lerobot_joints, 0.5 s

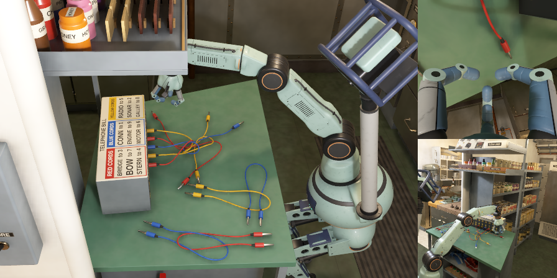R joints 13 26 48 -6 84 29, 611 -158 75, 11 -18 -98, 74 -64 20, 28, tips 0 -22 133, 19 11 132, -19 11 133. Torso joints 47. Base. Camera 521 1277 1112, -4 -76 -65, -100 3 2
{"j1.pos": 12.5, "j2.pos": 26.3, "j3.pos": 48.0, "j4.pos": -5.6, "j5.pos": 83.7, "j6.pos": 29.2, "grip.pos": 20, "thumb_x.pos": 0.0, "thumb_y.pos": -22.4, "thumb_z.pos": 132.8, "index_x.pos": 19.2, "index_y.pos": 11.0, "index_z.pos": 132.4, "middle_x.pos": -19.1, "middle_y.pos": 10.9, "middle_z.pos": 132.7, "t1.pos": 47.2, "forward.pos": 0.0, "left.pos": 0.0, "turn_left.pos": 0.0}

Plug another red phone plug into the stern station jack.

{"j1.pos": 12.7, "j2.pos": 37.6, "j3.pos": 30.5, "j4.pos": 0.3, "j5.pos": 89.1, "j6.pos": 20.8, "grip.pos": 20, "thumb_x.pos": 0.0, "thumb_y.pos": -22.4, "thumb_z.pos": 132.8, "index_x.pos": 19.6, "index_y.pos": 11.5, "index_z.pos": 132.4, "middle_x.pos": -18.8, "middle_y.pos": 10.7, "middle_z.pos": 132.7, "t1.pos": 47.2, "forward.pos": 0.2, "left.pos": 0.0, "turn_left.pos": 0.0}
